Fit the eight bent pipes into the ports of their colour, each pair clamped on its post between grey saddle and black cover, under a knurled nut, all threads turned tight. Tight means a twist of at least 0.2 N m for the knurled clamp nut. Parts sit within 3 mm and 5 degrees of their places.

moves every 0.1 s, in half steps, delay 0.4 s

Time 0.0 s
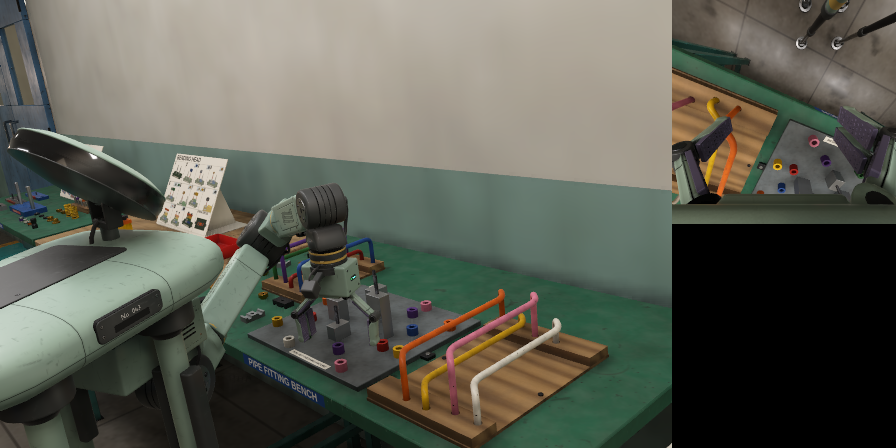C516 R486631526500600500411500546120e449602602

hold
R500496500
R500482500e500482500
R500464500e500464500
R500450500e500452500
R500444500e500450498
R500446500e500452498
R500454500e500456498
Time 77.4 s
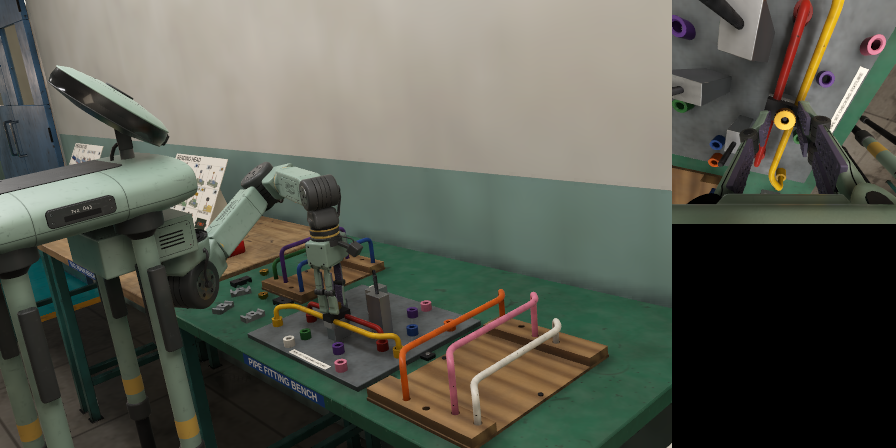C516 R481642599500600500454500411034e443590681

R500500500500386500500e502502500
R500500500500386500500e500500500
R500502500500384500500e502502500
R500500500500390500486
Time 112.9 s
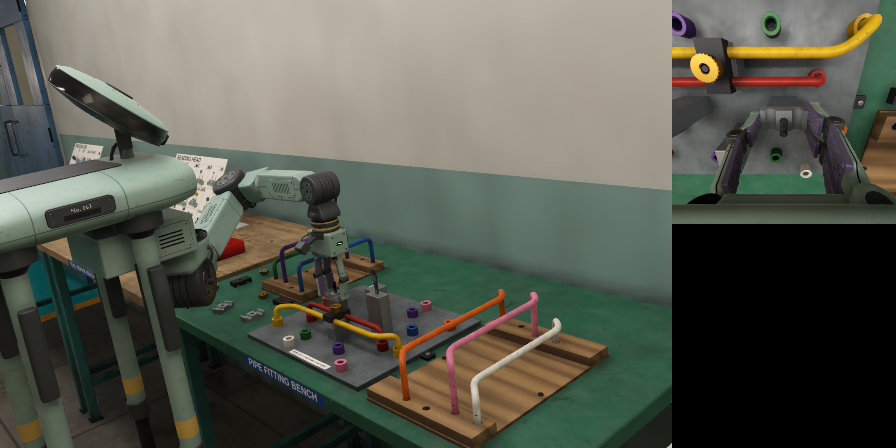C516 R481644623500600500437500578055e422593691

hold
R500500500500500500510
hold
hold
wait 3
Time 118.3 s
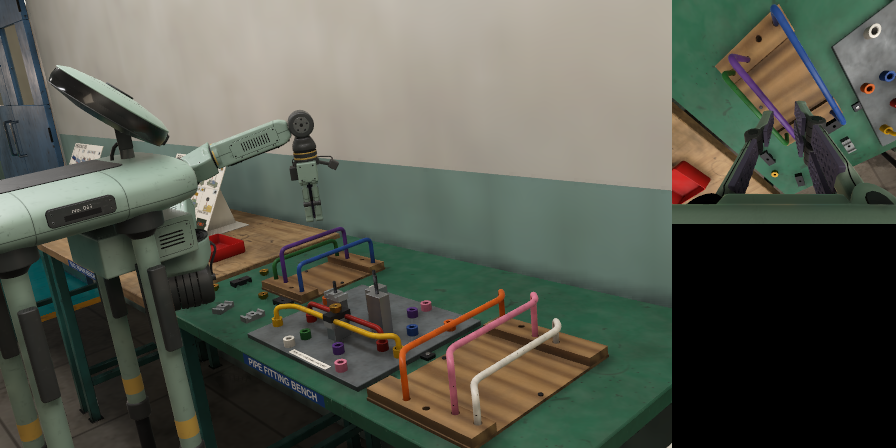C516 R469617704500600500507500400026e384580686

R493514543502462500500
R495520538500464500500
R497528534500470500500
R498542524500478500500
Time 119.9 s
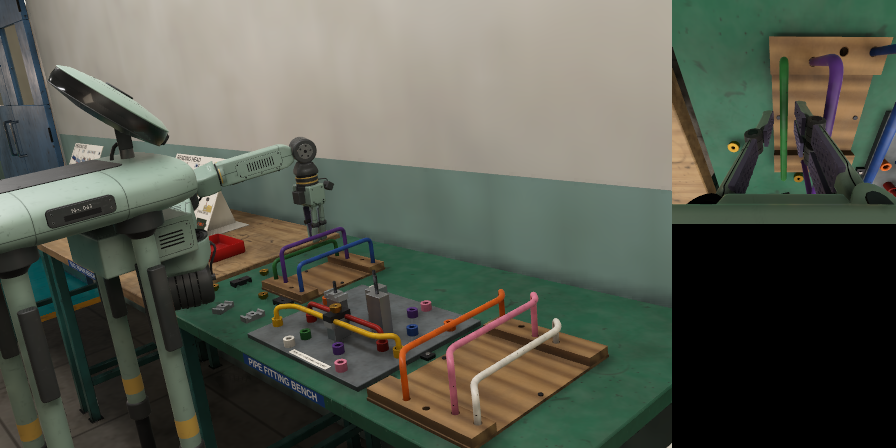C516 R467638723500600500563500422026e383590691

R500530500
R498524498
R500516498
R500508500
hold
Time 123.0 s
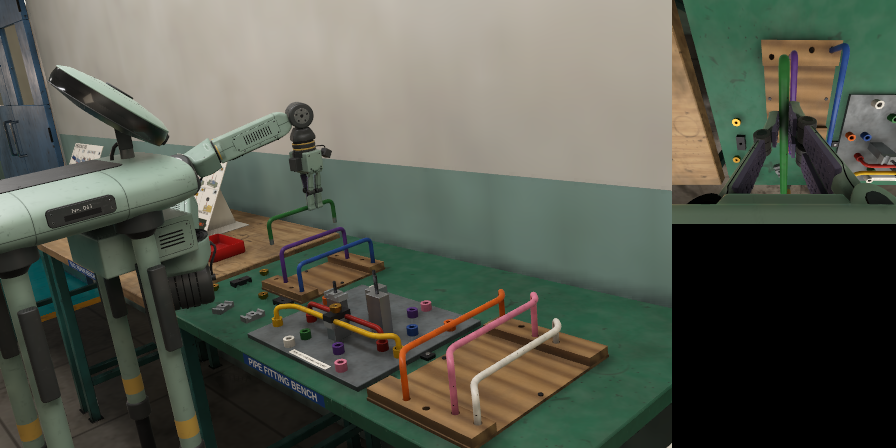C516 R469613713500600500563500422011e387578686

R528504388e533502506
R527504386e542502505
R527502384e553506506
R527504386e556498500
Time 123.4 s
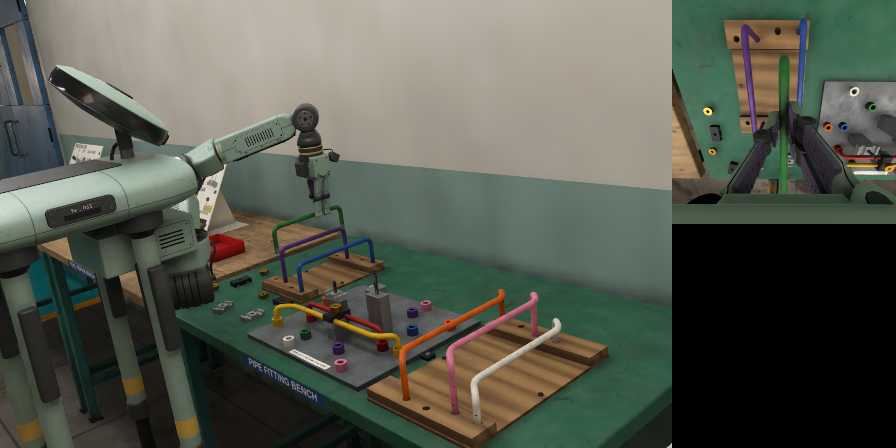C516 R476613688500600501563500422011e390579686

R529506383e566498497
R527512386e572504497
R528520390e580516500
R526532396e582520498
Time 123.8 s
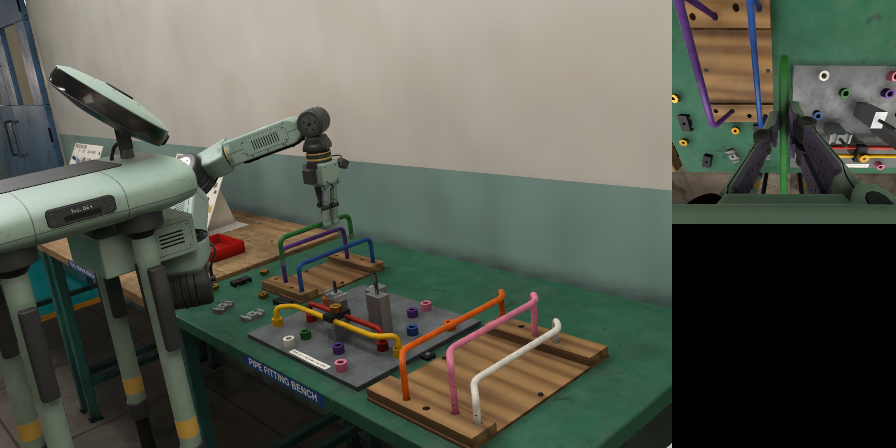C516 R481613667500600501563500422011e397579687

R523542404e574514492
R517554427e552510492
R512562447e546530503
R508568469e539552513
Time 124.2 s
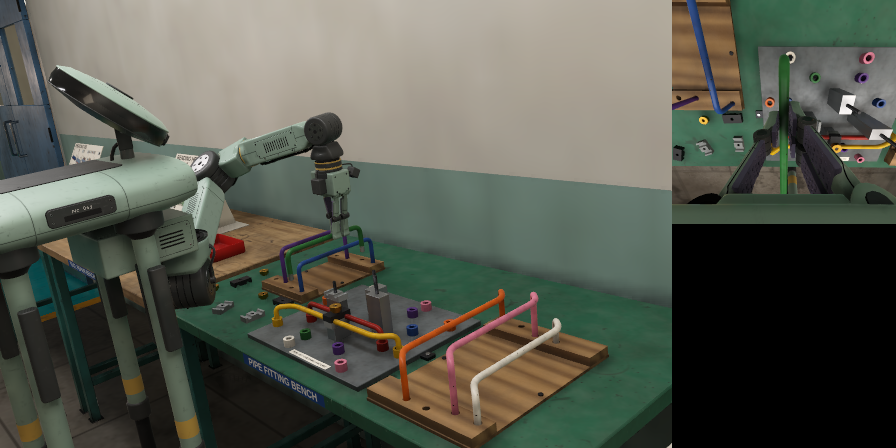C516 R487616644500600501563500422011e411579686

R505560490e523550516
R502544498
R500528500
R498512500
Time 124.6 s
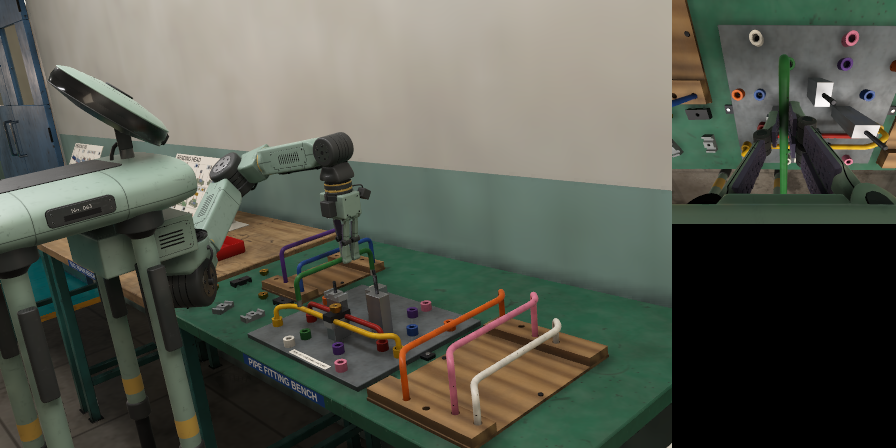C516 R491628627500600500563500422011e426586687

hold
hold
hold
R500502500
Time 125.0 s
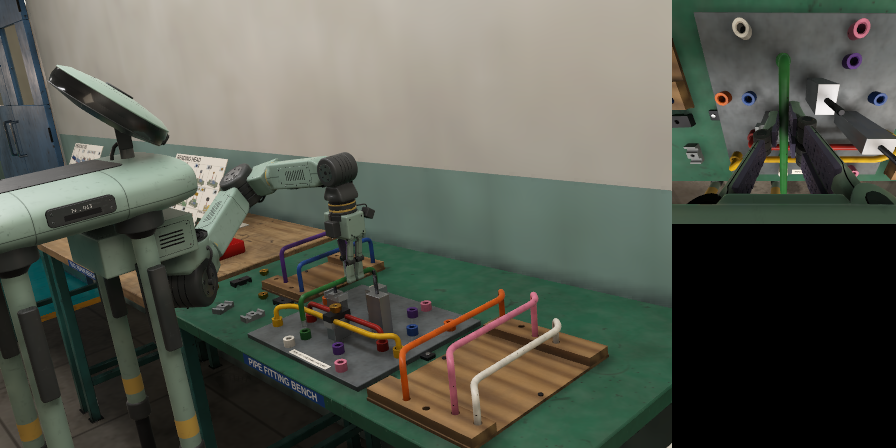C516 R492637626500600500563500422011e427590688

R500506502
R500510502
R500512502
R500512500
R500510500
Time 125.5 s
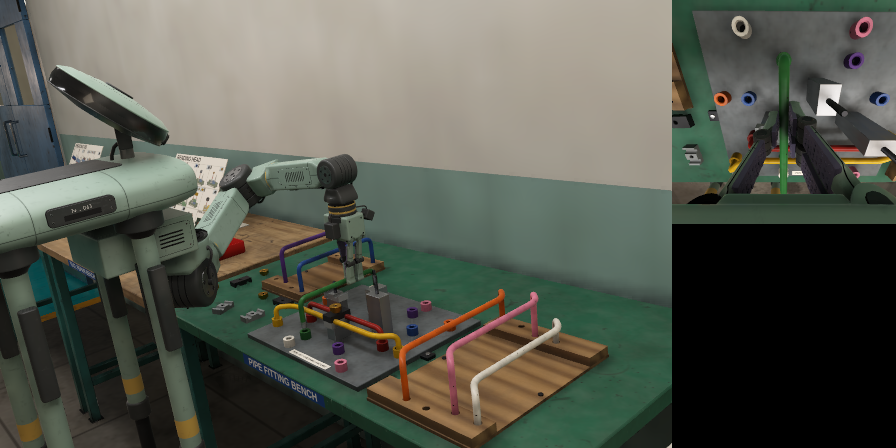C516 R492637626500600500563500422011e427591688

R500510500
R500512500
R500512500
R500510500
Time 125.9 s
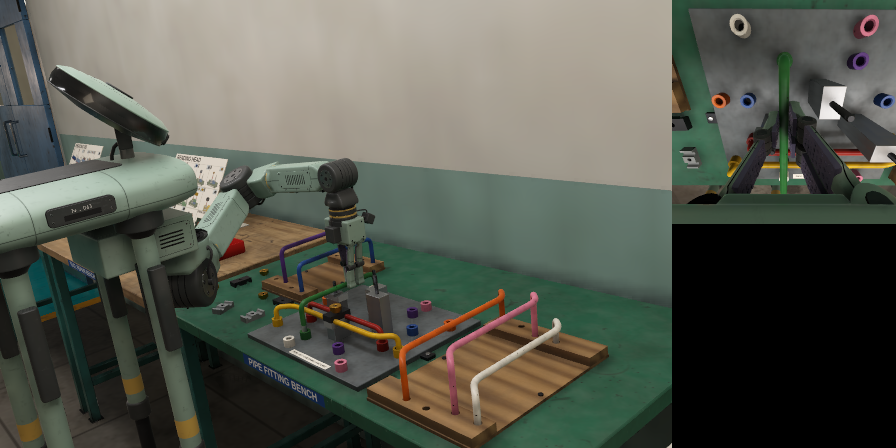C516 R492640627500600500563500422011e427591689

R500510500
R500510500
hold
R500506500
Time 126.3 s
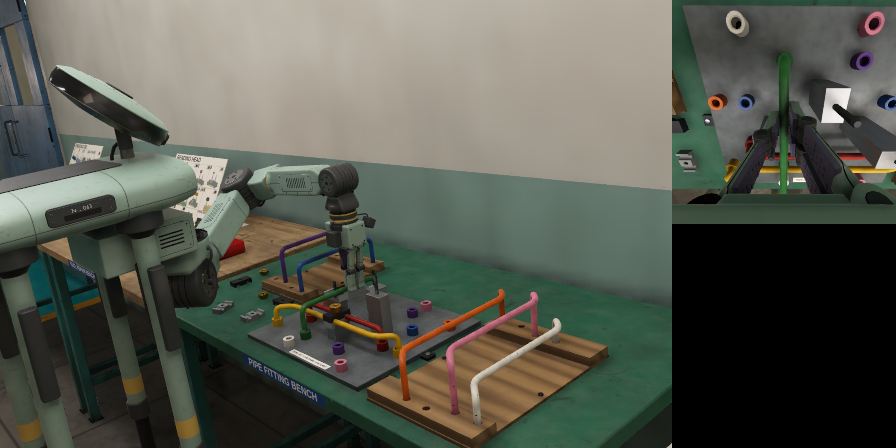C516 R492643627500600500563500422011e427593689

R500500500
hold
hold
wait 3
R500500500500500500510
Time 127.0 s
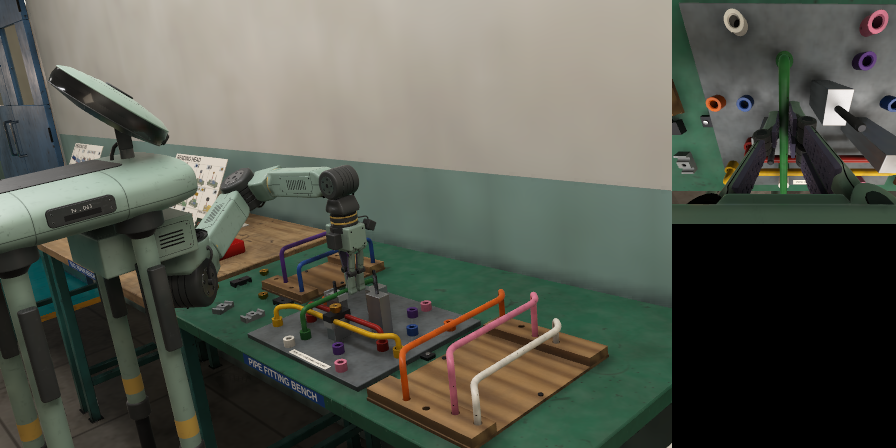C516 R492643627500600500563500422011e427593689

R500500500500500500508
hold
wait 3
R500488500
R500474500
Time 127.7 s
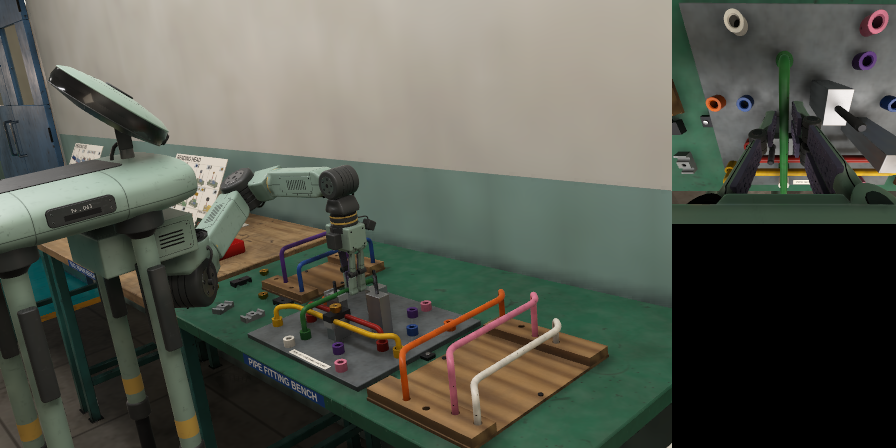C516 R492643627500600500563500422019e427593689

R502450498
R504428494500500500507
R513414483
R524416470
R538432451
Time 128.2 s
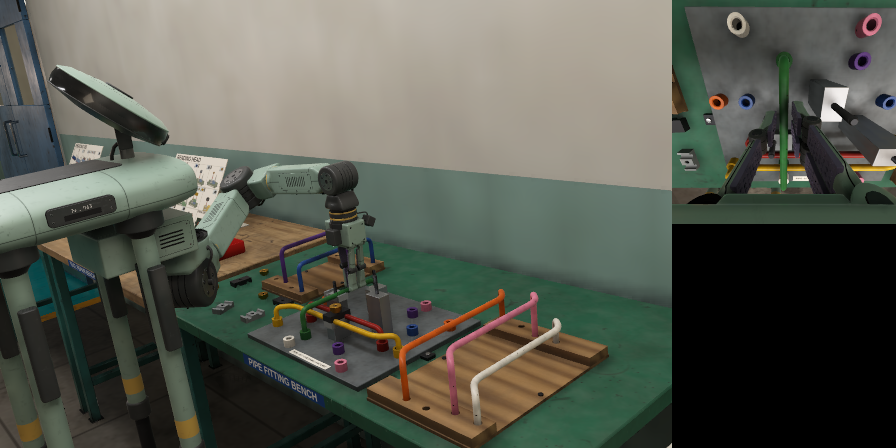C516 R492640627500600500563500422019e427592689

R549452434e572470448
R560472421e598500444
R566486415e602508438
R569494411e591500429
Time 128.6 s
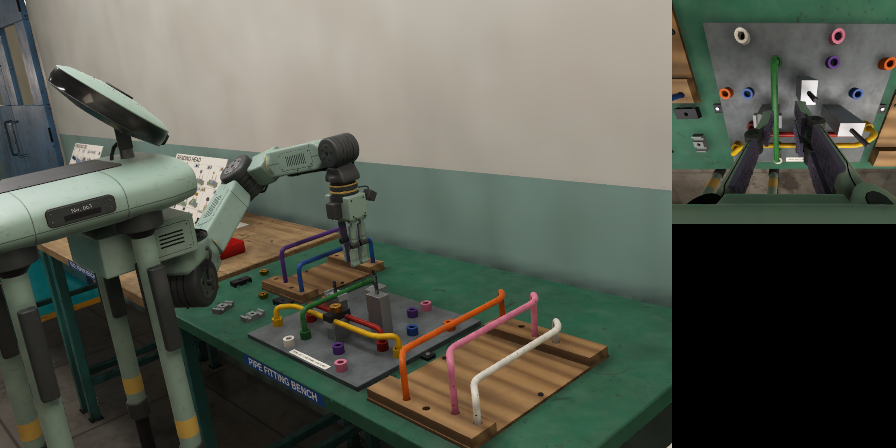C516 R496622621501600500563499422026e432581682

R568494413
R566494413
R568494413
R569496411
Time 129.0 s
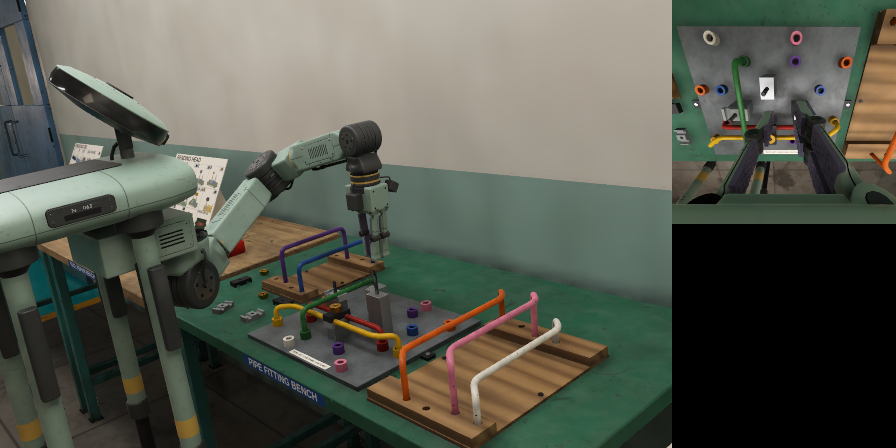C516 R510617604499600500563500422026e452581669

R569498411
R570502413
R568506413
R564516419500500498500
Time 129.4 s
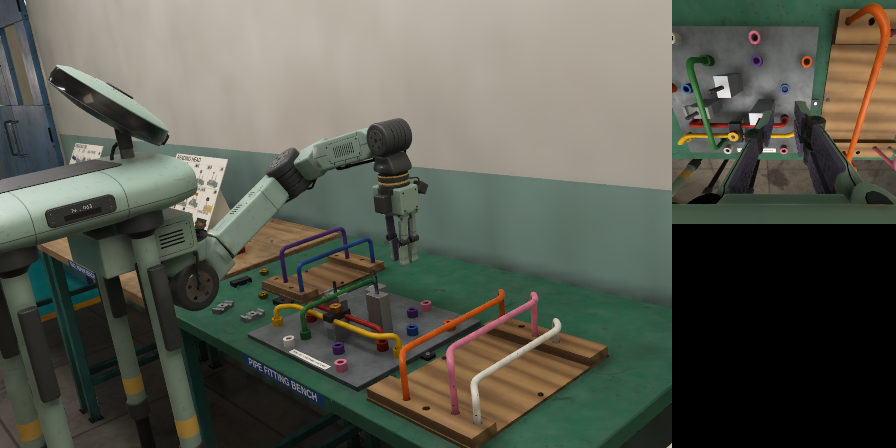C516 R522616589499600500563500422026e463579656

R557524428
R544532445
R529536464
R519534483
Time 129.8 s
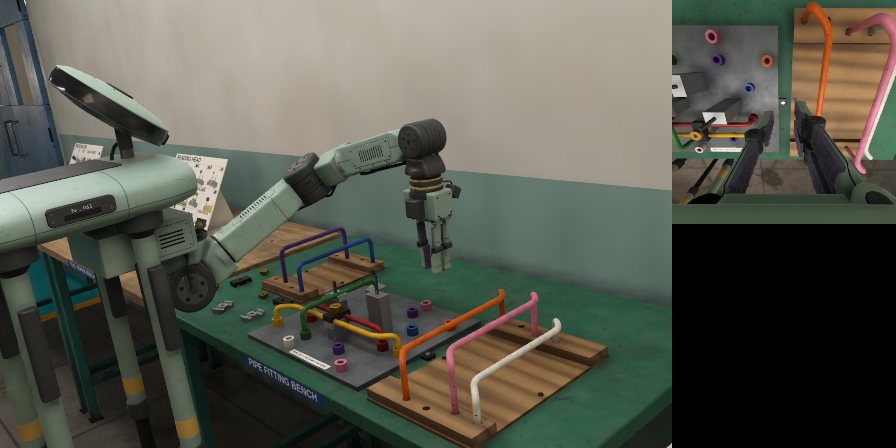C516 R536617571499600500563500422026e475580636

R510524493
R502512498
R500504500
hold
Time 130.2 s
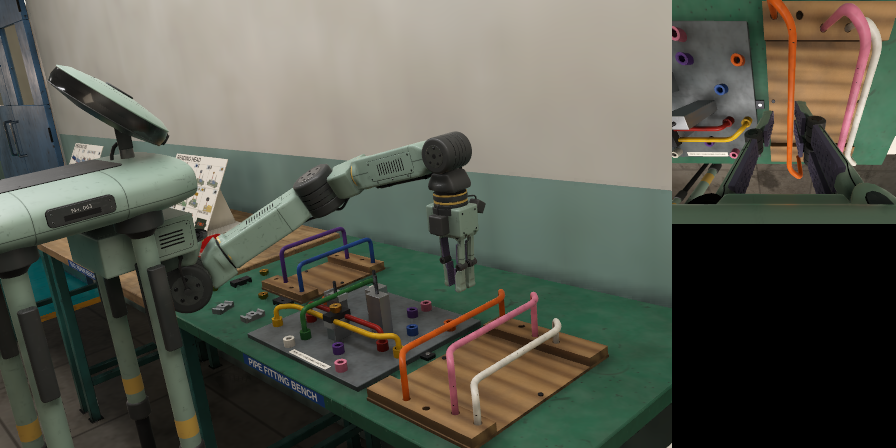C516 R544623560499600500563501422026e481584621

hold
B499498500
B496493500
B493485500
B489476500
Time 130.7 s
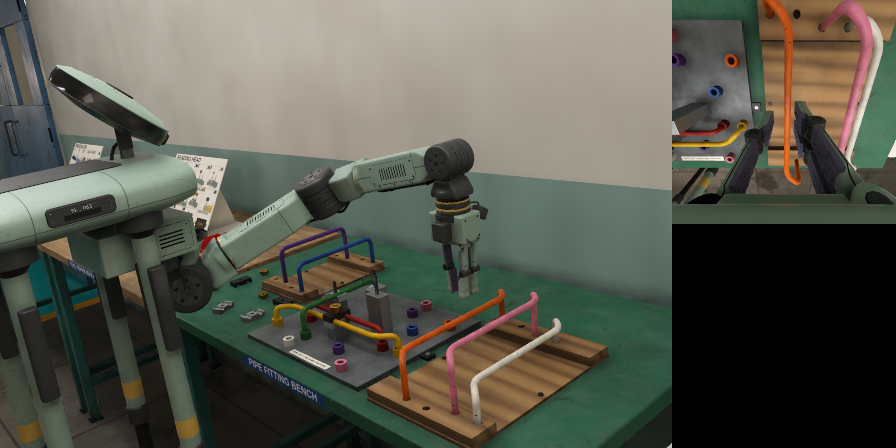C516 R545625560500600500563500422026e482586621

B485469500
B482464500
B481461500
B480459500
